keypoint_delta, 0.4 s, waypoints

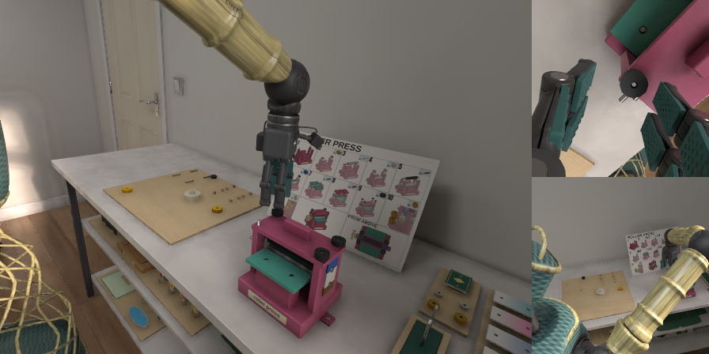R 40 246 562, 0 100 0, -29 0 -96, 53. Base. Camera 442, 2 35 94, 100 -7 0

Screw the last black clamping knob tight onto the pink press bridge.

R437502649477501496523501499 B500500500
